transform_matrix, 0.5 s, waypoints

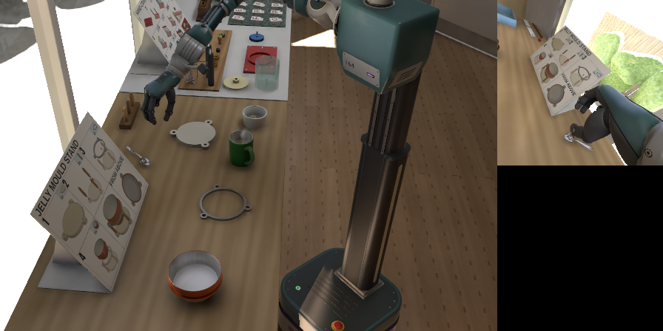R 510 -383 198, 21 13 -97, 98 -1 21, 30, tips 15 25 124, 24 70 125, 6 69 125, -10 40 66, -21 39 60. Base. Camera 1177 898 1168, -48 -61 -63, -79 61 2
matrix: -0.017 0.979 0.205 0.510 0.992 -0.009 0.125 -0.383 0.124 0.206 -0.971 0.198; gripper: 0.030; thumb: 0.015 0.025 0.124; index: 0.024 0.070 0.125; middle: 0.006 0.069 0.125; ring: -0.010 0.040 0.066; little: -0.021 0.039 0.060
base: 0.000 0.000 0.000

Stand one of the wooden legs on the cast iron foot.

matrix: 0.277 0.956 0.099 0.501 0.960 -0.271 -0.075 -0.586 -0.045 0.116 -0.992 0.222; ring: -0.011 0.040 0.066
